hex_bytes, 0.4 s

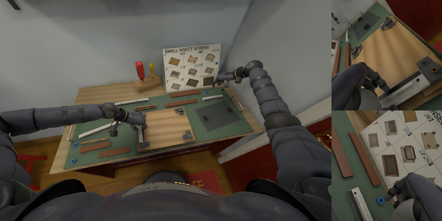R 349 524 549, 0 100 0, -72 0 69, 21, tips 15 22 124, 15 73 126, 6 43 74, -10 40 66, -21 39 59. L -147 592 285, -1 100 1, -98 0 -20, 14, tips 15 -27 124, 15 -67 125, 6 -45 63, -10 -43 56, -22 -42 51. Base. Head 0 55. Camera 1456, 0 82 57, 100 0 0

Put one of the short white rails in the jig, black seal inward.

800800800800800800C6280080080080080080080080080080080080080080080080980682680280F805FFF800800800800800800800800800800800800800800800800800800800800
